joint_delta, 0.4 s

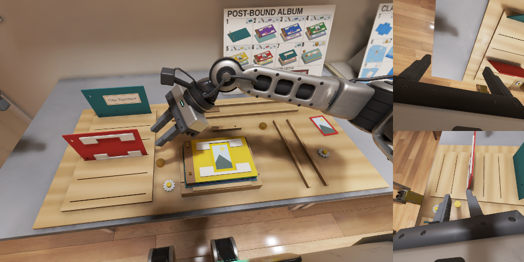R joints 67 33 -77 108 -83 54 -43, 370 52 136, -13 74 -66, 96 26 10, 32. L joints 106 72 -97 89 -85 99 16, 434 435 215, 0 0 -100, -1 -100 0, 110. Torso joints 397. Base. Head -7 52. Camera 115 -9 464, 61 -8 -79, -12 -99 0

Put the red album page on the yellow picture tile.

R471486494516405376699500 L500500500500500499500500 B500500500
